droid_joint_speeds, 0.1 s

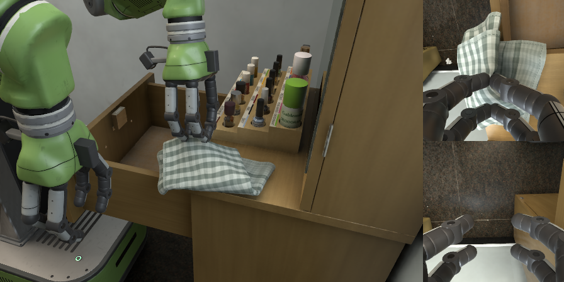R joints 24 -13 60 66 118 150 4, 452 -362 211, 0 0 -100, 0 100 0, 37, tips 19 -27 147, 18 27 147, -18 26 147, -18 -27 146. L joints -35 27 30 54 45 -119 -21, 559 -169 250, 16 -21 -96, 16 97 -19, 0, tips 18 2 147, 18 -11 147, -18 -7 146, -18 2 147. Torso joints 624. Base. Camera 725 -613 564, -24 78 -57, 95 30 1

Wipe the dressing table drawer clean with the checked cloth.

[0.00, 0.01, -0.01, 0.00, 0.00, 0.00, 0.00, 0.70, 0.000, 0.000, 0.000, 0.000, 0.000, 0.000, 0.000, 0.000, 0.000, 0.000, 0.000, 0.000, -0.30, -1.16, 0.49, 0.99, -0.28, -0.02, 0.53, 1.00, 0.000, 0.000, 0.000, 0.000, 0.000, 0.000, 0.000, 0.000, 0.000, 0.000, 0.000, 0.000, 0.000, 0.000, 0.000, 0.00]
